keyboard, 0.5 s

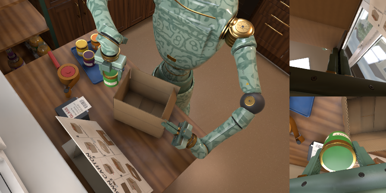R -68 773 558, -1 100 1, 95 2 -32, 65. L 166 871 393, -83 -43 36, -39 0 -92, 2. Base. Camera 1054, 8 86 51, 100 -9 0

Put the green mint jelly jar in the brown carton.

R> d118 f17 s49 e3 x10 L> x2
